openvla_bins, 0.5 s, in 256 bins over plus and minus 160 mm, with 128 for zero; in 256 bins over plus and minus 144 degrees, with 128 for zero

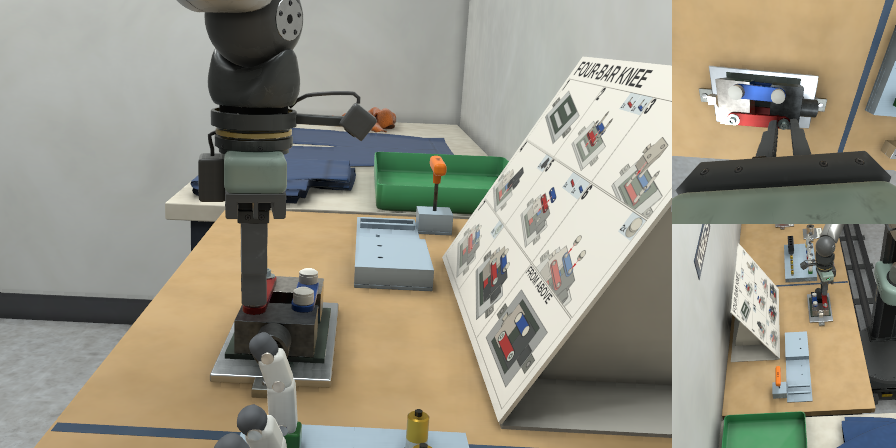R -71 53 639, -3 97 25, 13 25 -96, 18. Camera 282, 4 -97 -25

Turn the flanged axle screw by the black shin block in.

128 127 128 129 104 122 0
